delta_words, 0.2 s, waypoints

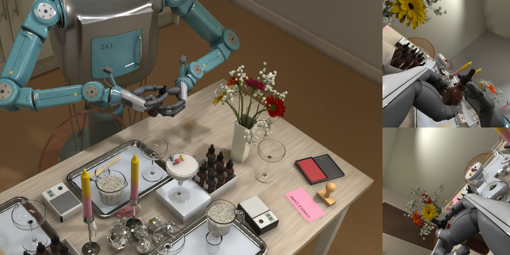R -8 999 1277, 85 -8 52, 53 23 -82, 7, tips 16 31 124, 17 62 125, 6 45 62. L -16 1052 1278, -85 -1 -53, -52 -15 84, 31, tips 15 -22 124, 21 -68 125, 4 -68 125. Camera 1987, 6 67 74, 100 -9 0

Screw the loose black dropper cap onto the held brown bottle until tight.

R right 0 close 7t502516495i502484494m500500500 L right 0 close 15t502482496i499511497m500506498
